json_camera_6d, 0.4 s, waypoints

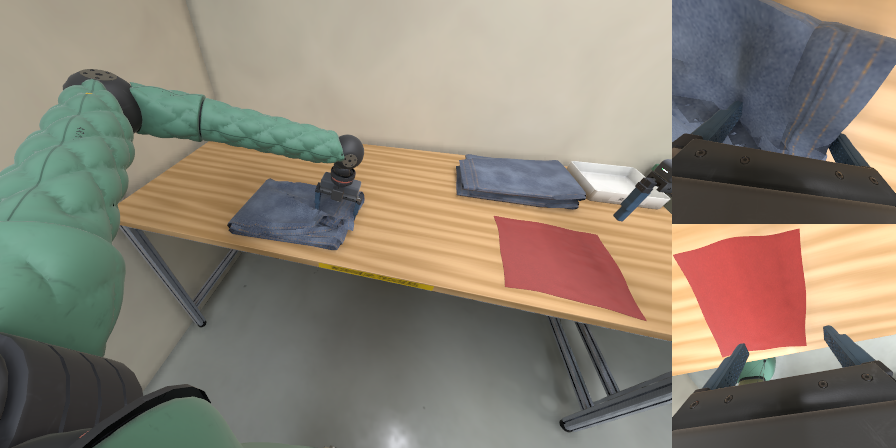R 668 -11 535, 1 74 67, 97 16 -19, 105. L -1 -41 810, -15 70 70, 96 28 -8, 110. Base. Head 20 42. Camera 1338, 0 -74 -67
{"right": {"position": [0.668, -0.011, 0.535], "rotation": [0.249, -0.649, 0.719, 0.969, 0.162, -0.189], "gripper": 0.105}, "left": {"position": [-0.001, -0.041, 0.810], "rotation": [0.252, -0.655, 0.713, 0.956, 0.281, -0.080], "gripper": 0.110}, "base": [0.000, 0.000, 0.000], "head": [0.351, 0.732]}

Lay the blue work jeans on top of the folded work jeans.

{"right": {"position": [0.668, -0.011, 0.535], "rotation": [0.249, -0.649, 0.719, 0.969, 0.162, -0.189], "gripper": 0.105}, "left": {"position": [-0.008, -0.040, 0.812], "rotation": [0.252, -0.652, 0.715, 0.954, 0.293, -0.069], "gripper": 0.103}, "base": [0.000, 0.000, 0.000], "head": [0.356, 0.728]}
